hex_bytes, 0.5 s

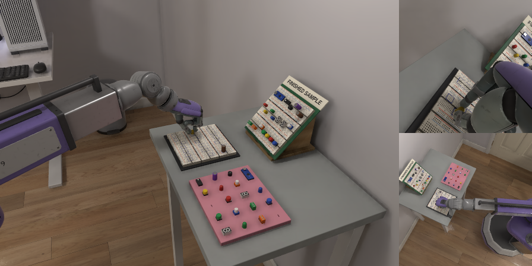R -31 543 829, 9 99 5, 90 -10 42, 0, tips 16 42 122, 16 63 122, 6 34 78, -8 30 72, -17 31 64. Camera 1379, 0 56 83, 100 1 0

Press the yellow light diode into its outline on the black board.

8007F8822800800800FFF8038397E580A7C17F27FF7F87F28008008008027FD7F4
